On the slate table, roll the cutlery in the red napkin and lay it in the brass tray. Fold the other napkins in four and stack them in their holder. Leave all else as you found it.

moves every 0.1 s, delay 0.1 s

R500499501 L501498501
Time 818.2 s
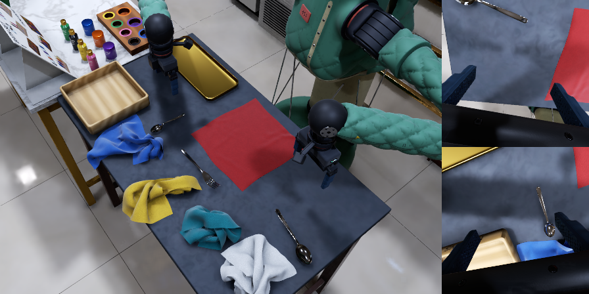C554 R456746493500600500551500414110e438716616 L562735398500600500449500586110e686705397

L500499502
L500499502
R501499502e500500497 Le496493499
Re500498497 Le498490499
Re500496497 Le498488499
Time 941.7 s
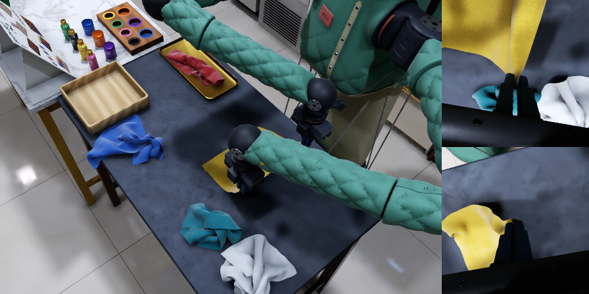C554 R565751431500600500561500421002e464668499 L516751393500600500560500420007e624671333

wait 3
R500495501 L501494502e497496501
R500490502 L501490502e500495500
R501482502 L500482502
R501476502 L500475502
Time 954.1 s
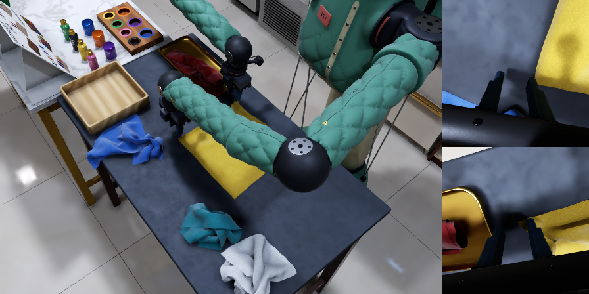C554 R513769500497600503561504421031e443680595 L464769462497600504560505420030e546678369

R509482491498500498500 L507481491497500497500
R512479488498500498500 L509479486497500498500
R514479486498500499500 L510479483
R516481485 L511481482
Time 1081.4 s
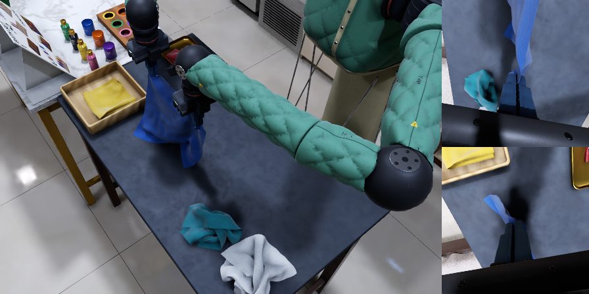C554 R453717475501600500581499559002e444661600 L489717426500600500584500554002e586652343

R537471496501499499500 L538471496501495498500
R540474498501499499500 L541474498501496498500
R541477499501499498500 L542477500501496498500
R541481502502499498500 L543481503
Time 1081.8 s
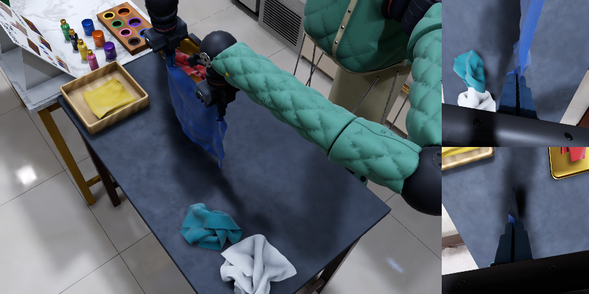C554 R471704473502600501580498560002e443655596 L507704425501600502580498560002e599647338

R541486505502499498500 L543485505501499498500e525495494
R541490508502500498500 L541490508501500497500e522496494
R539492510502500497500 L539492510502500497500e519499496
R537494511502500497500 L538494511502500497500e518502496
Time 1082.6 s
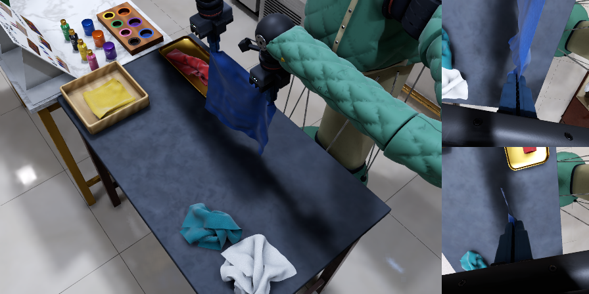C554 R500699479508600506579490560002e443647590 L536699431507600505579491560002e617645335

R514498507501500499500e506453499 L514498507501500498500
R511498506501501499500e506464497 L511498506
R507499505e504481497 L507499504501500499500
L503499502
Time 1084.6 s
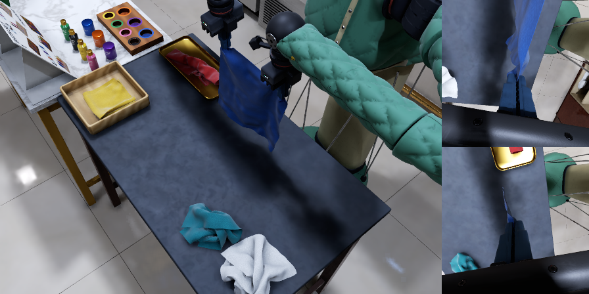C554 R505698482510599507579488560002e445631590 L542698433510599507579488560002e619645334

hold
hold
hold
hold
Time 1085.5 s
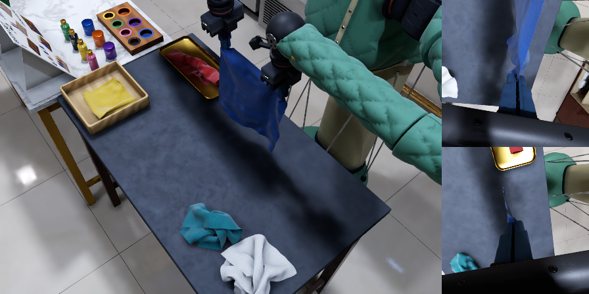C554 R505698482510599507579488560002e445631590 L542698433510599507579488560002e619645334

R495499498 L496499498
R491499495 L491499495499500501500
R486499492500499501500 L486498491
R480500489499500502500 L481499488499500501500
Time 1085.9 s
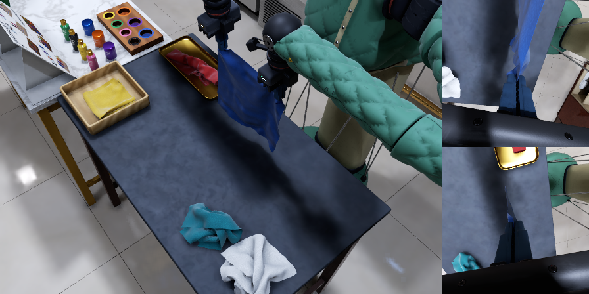C554 R501698479510599507579488560002e445631590 L538698430509599507579489560002e618645334

R475500486498500502500 L476500484499499502500
R471501483498500502500 L473500482498500502500e490501502
R470501481499500502500 L471500481498500502500e489499502
R469501481499500503500 L470501480498500502500
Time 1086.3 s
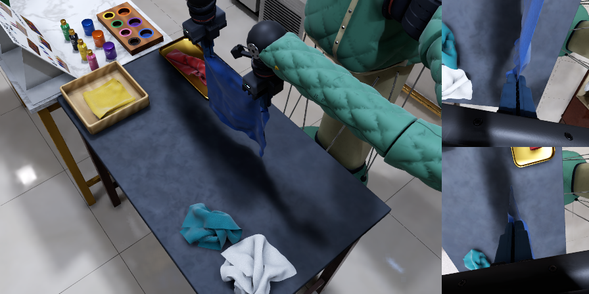C554 R490699472507600505579491560002e444633587 L527699423507600505579491560002e615645335

R469501481498500503500 L470502479498500503500
R468502481e498504489 L469502479
R468502481498500502500 L469502479498500502500
R468503480 L469504479498500502500
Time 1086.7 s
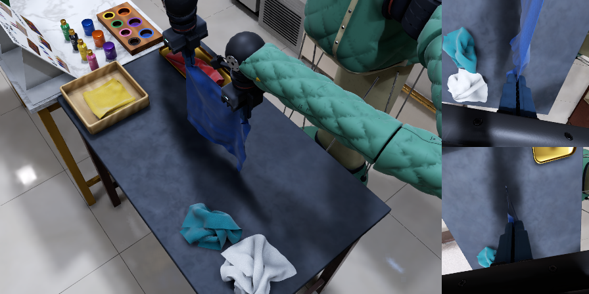C554 R475701462505600503580495560002e444633584 L512701413504600503580495560002e611647335

R469505481499500503500 L471506479498500502500
R469505480499500503500 L470507479498499502500e484505503
R470506480 L471508480e484504503
R472506482498499502500 L473509481498500502500e483506504
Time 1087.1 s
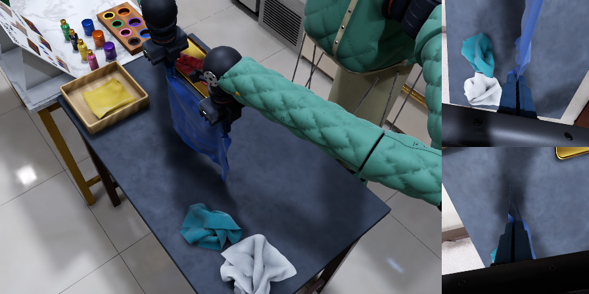C554 R463703454503600502580497560002e443635578 L500704405502600502579497561002e606648336

R475506485 L476509483e484506504
R480504488499500502500 L480507487499500502500
R484503491 L485505490
R489502494 L491503493
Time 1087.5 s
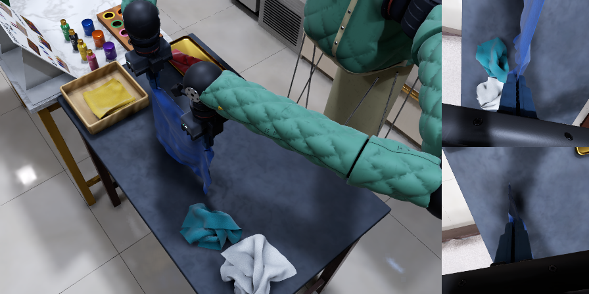C554 R454706448501600501580499560002e443637574 L491708399500600501580499560002e602650337

R494501497 L494501496
R497500500
L500499500
hold
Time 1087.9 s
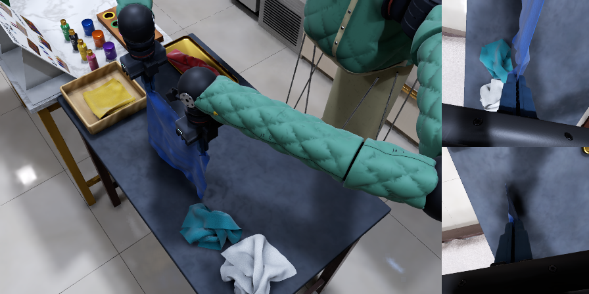C554 R452706447501600500580499560002e443638573 L490709397500600500580500560002e602650338

hold
hold
hold
hold
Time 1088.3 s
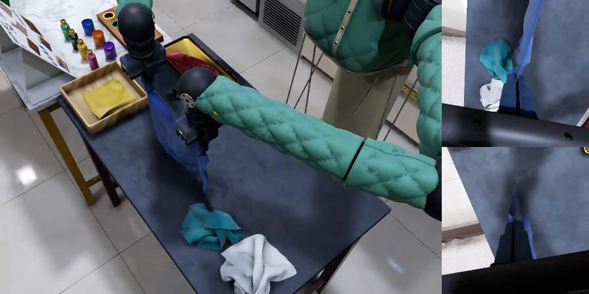C554 R452706447501600500580499560002e443638573 L490709397500600500580500561002e602650337

hold
hold
hold
hold
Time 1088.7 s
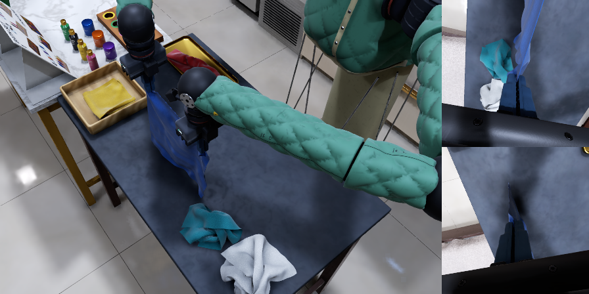C554 R452706447501600500580499560002e443638573 L490709397500600500580500561002e602650337

hold
hold
hold
hold
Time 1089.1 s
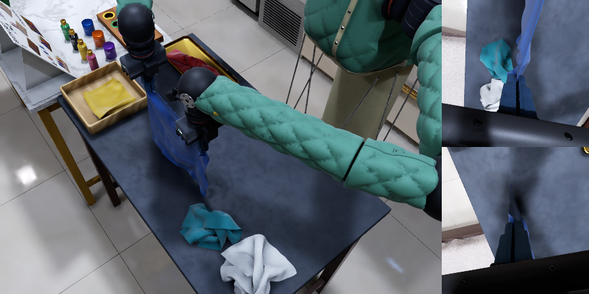C554 R452706447501600500580499560002e443638573 L490709397500600500580500560002e602650337

hold
hold
hold
hold
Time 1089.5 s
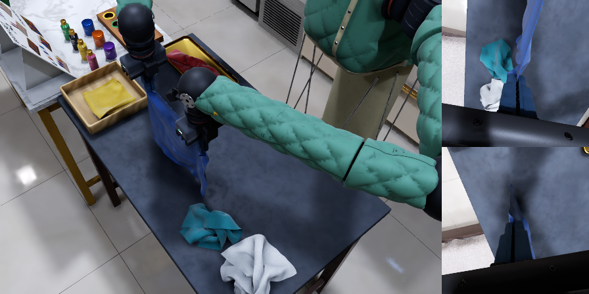C554 R452706447501600500580499560002e443638573 L490709397500600500580500561002e602650337

hold
hold
hold
hold
hold
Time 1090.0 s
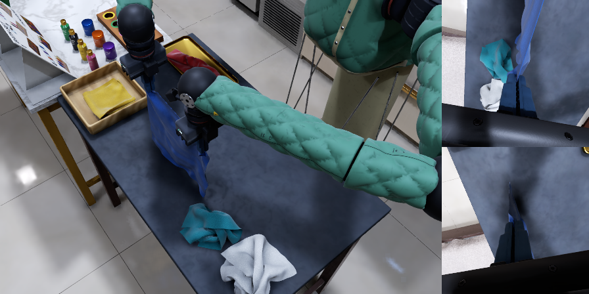C554 R452706447501600500580499560002e443638573 L490709397500600500580500561002e602650337

hold
hold
hold
hold
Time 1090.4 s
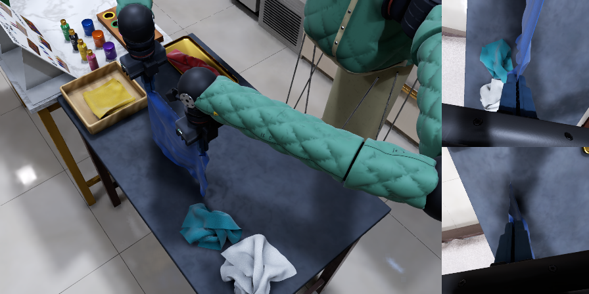C554 R452706447501600500580499560002e443638573 L490709397500600500580500560002e602650337

hold
R504499504 L504499504
R508500507 L508500507
R514503512e500501501 L515503512
R520506517 L521505516500500499500
R526509521501500499500 L526508520
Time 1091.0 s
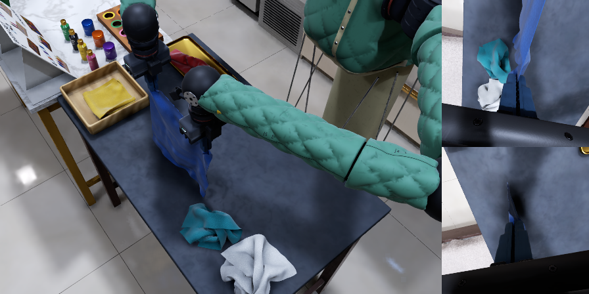C554 R456708449500600500580499561002e443637575 L494710400500600500580500561002e604651337

R529512524501500498500 L529511523501500498500e505507498
R529515524502499497500 L529515524502500498500e504506499
R527517523502498497500 L528517523502500498500e504508499
R527519523502497498500 L528519521502500497500
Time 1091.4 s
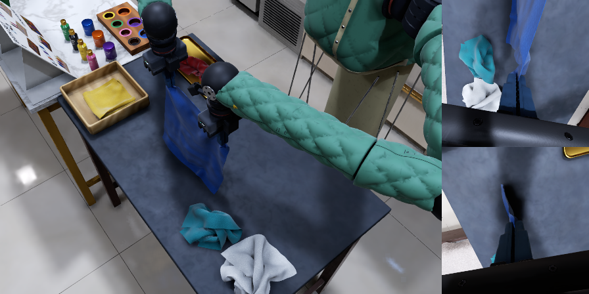C554 R468713458503600502579496561002e443641581 L505716409502600502580497560002e608653336

R527518522502497498500 L528518522502500497500
R528518522502497497500e499509504 L529519522502500497500
R528519523502497497500 L529519522502500497500
R527519523502497498500 L528519522502500497500
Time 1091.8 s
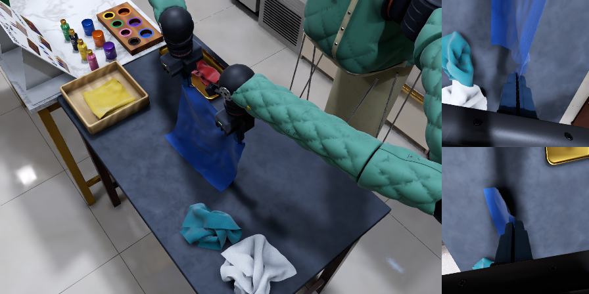C554 R479721467506600505576492564002e442644585 L516724417506600504580493560002e610657335

R527521523502498497500 L528520522502500498500
R527521522502498497500 L528521521502500497500
R527522521502497497500 L527521521502499497500
R526522521503497497500 L527522521503500496500
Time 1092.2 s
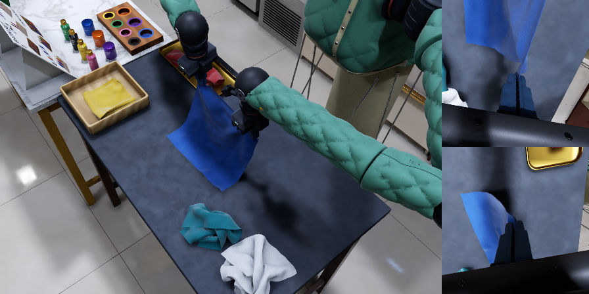C554 R490730475510599507574488566002e442650587 L527733426510599507579488560002e612663335

R525523521503498496500e499515501 L526522520503500496500e499514501
R523522519503498496500 L524522518503500496500e499513501
R519518516502498496500 L520518515502500497500
R514514512502498497500 L515514511502500498500
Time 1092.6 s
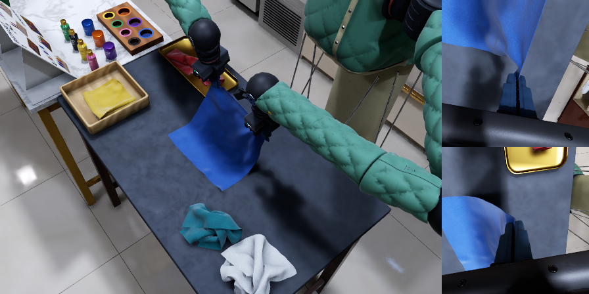C554 R500740483515598511571481568002e442656588 L537742433515598511578482559002e612668335

R508507508 L509507507501500498500
R505503504 L505503504
hold
hold
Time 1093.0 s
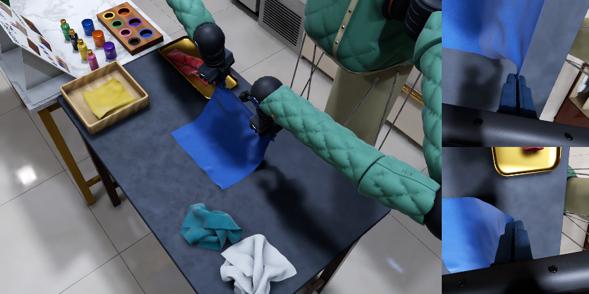C554 R503743485517598513570479569002e442657588 L540746435517598512578479559002e612670335

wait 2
R498499500 L499499499
R495500498501500499500 L496500497501500499500
R490502495501501498500 L491501494
R485504491502501498500 L486503491501500498500
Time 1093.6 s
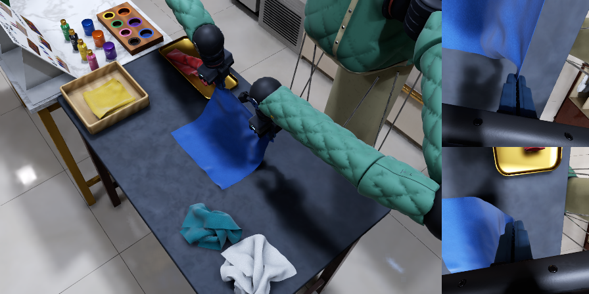C554 R501744484518598513569478569002e442658588 L539746434517598513578478559002e612670335

R480505488502502498500 L482504489502500497500
R477505486503502498500 L479505487502500497500
R476506486503502499500e499503487 L478506486502500498500e488502503
R477507486502503499500e499503486 L478506486502500498500e487501503
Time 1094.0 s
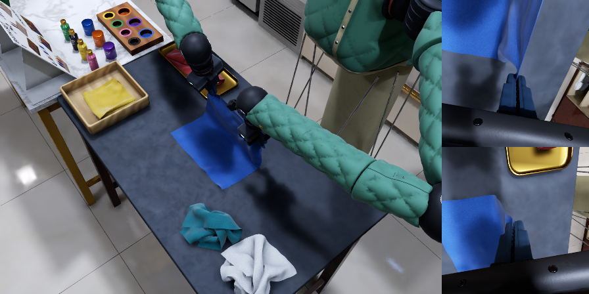C554 R492746478521596516571473566002e442659584 L530748429521597516577474558002e608671336

R477507487502503499500 L479506487501499498500
R477507487502503499500 L480506487501499498500
R477510487503503498500 L479508487502500498500
R479512488503503498500 L480510488502500498500
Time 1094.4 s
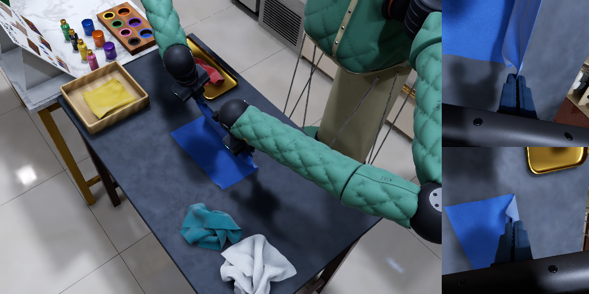C554 R483750472524595518573470562002e441661579 L521752423524595518576470558002e604673337

R480515488503502498500 L481513488502500497500
R480517489502502499500 L482515488502500497500
R483519490502502498500 L483517490502500498500
R485520491503502498500 L484518491501500498500e482510507
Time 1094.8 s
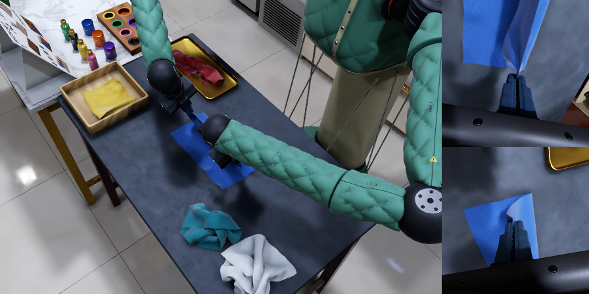C554 R474757467528594521574465558002e441666574 L513758418528594522574465557002e600677339

R485521492503501498500 L486519491502500497500e483510507
R487522493502500498500 L487520492502500497500e482512508
R489521494502500498500 L489520493502500497500
R491519496502500498500 L491517495
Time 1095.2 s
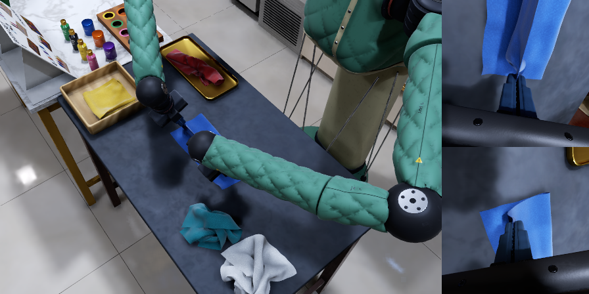C554 R468766463532592524573460555002e442672568 L506767414532592524573460556002e594680341

R495514498 L495512497501500499500
R498508500 L498507499
R499503501500500500500 L500503500
hold
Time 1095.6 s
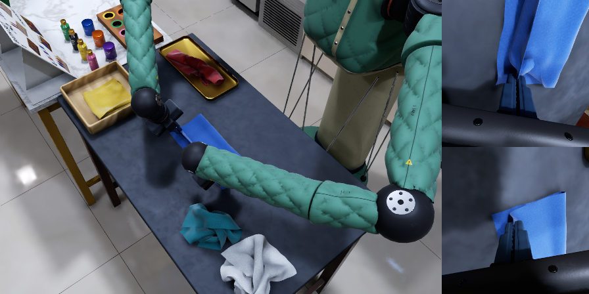C554 R466772461534591525572458555002e442674565 L504772413533591526572458555002e593683342

hold
L500499500500500499500
hold
L501498501
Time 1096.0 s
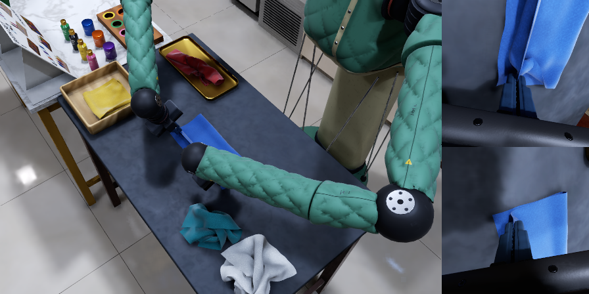C554 R466772461534591525572458555002e442675565 L504772413534591526572458555002e592683343

hold
hold
hold
R500499501 L500498500500504500500
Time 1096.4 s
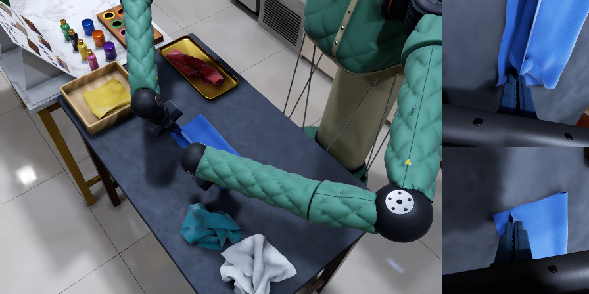C554 R466772461534591525572458555002e442675565 L504772413534591526572458555002e592683343

R499499500501500499500 L499497499500508501500
R498499500 L498497498500513501500
R498498500501500499500 L498497498500517501500
R498498500501499499500 L497498498500518501500e481497507
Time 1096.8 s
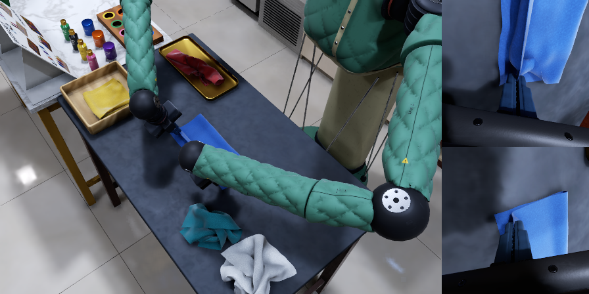C554 R465772461535590526572456554002e442675565 L503771412536591520581459541002e589682344

R498499500501499499500 L498498498500518501500
R498499499501500499500 L498497498500519501500
R499499499501500499500 L498498499500519500500
R499500500501500499500 L498500499500519500500
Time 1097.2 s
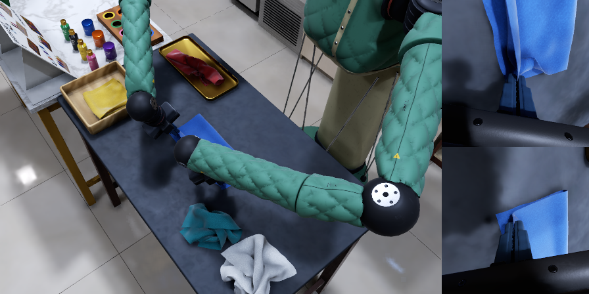C554 R464772460537589527571454554002e443675563 L502771411539591510589459518002e584680345

R499501500 L499502499500519500500
R499501500 L500502499499518500500
R500502501501500500500 L500502500499518500500e485499507
R500502501 L500502500500515500500
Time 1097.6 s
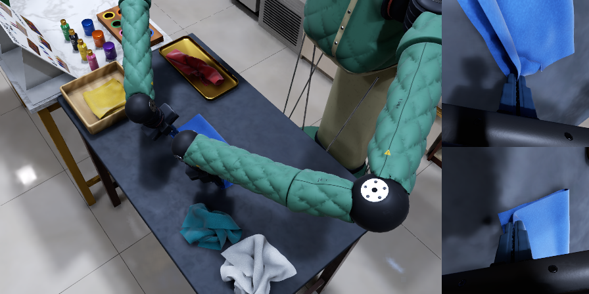C554 R464773460537588528571453553002e443676562 L501772410541591499591459494002e580679347

R500501501 L500502500500511500500
hold
hold
hold
